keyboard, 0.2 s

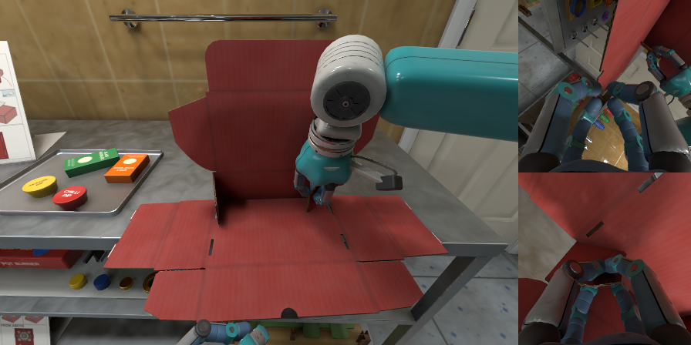R 104 251 304, 6 95 32, -99 9 -6, 1, tips 0 -5 122, 6 0 122, 0 9 123, -8 0 122. L -7 264 79, 58 43 70, -69 -20 69, 14, tips 0 13 123, 14 0 123, 0 -14 124, -13 0 123. Base. Head 0 34. Camera 1057, 0 56 83, 100 0 0

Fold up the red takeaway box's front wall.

R> x1 L> x1
